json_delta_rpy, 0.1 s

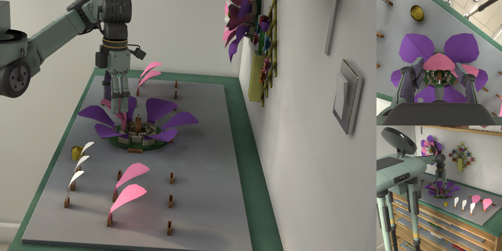R 524 -35 130, 0 0 -100, -49 87 0, 69. Base. Camera 668 -1512 695, 4 92 -39, 100 -1 8

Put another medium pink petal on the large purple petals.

{"arm": {"position": {"x": -0.6, "y": 0.1, "z": -3.1}, "grip": 0.57}}
